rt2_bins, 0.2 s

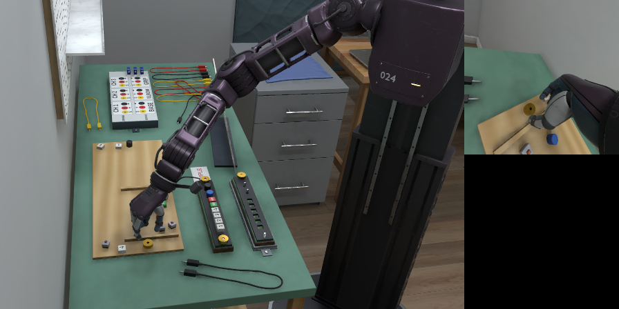R 505 -402 53, 0 0 -100, 97 -26 0, 23, tips 13 15 104, 12 64 105, 5 37 62, -8 34 55, -18 33 50. Base. Camera 1223 226 896, -73 -42 -54, -54 84 7

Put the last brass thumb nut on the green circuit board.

0 128 128 114 128 128 129 182 128 128 128 128 128 128 128 128 128 128 128 128 128 128 128 128 128 128
